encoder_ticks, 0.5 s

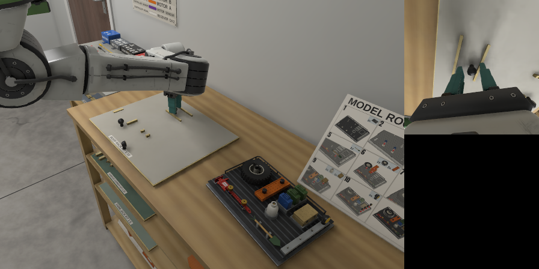R joints 10 74 -101 84 75 -78 -41, 859 259 40, 0 0 -100, -89 -46 0, 38. Torso joints 470. Base. Camera 269 -532 649, 55 58 -60, 74 -67 3
2167,2889,903,3002,2899,1159,1579,38,470,0,0,2048

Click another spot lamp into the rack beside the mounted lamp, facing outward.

2165,2884,901,2994,2895,1164,1576,10,471,0,0,2048
